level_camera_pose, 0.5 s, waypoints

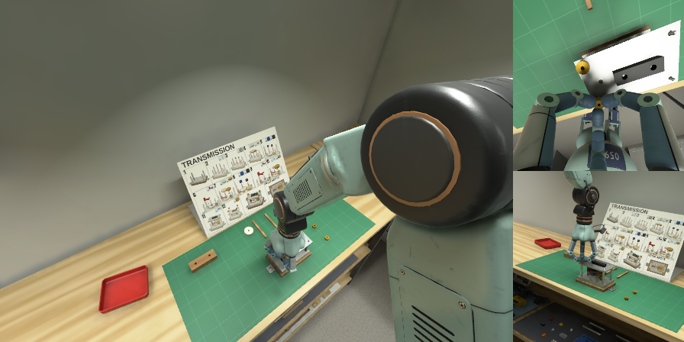R 84 635 326, 0 100 0, 97 0 -26, 10, tips 0 -12 132, 11 6 132, -13 6 132. Base. Camera 724, 0 66 75, 100 0 0
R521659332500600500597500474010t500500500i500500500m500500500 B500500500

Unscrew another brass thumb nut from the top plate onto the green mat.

R521659332500600500559500580000t500504497i493496495m509498495
